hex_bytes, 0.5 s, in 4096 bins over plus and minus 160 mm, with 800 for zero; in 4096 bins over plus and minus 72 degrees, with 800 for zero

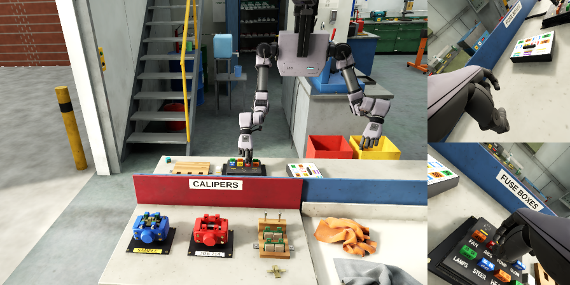R 160 809 1392, -2 100 -7, -5 -7 -100, 7, tips 14 36 123, 21 58 125, 5 58 125, -12 43 56, -28 40 51. L 745 736 1350, 0 100 0, 62 0 79, 24, tips 16 -19 109, 23 -73 110, 5 -43 74, -11 -40 66, -27 -38 59. Base. Camera 884, -1 45 89, 100 3 0

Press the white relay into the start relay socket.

46F7CC71182C8098828A58037178058188E57F88008EA7FB8017E38738017E2865800800800800800800BE9800800800800800800800800800800800800800800800800800800
